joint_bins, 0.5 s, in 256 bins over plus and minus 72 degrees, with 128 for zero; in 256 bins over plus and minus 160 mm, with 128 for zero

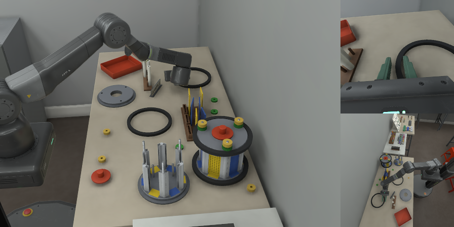R joints -29 79 38 74 56 74, 661 510 31, -4 89 -46, 100 5 0, 26. Torso joints 445. Base. Camera 545 -994 903, 5 81 -59, 100 -7 -2

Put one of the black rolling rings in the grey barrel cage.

128 130 127 129 128 127 1 128 128 128 128
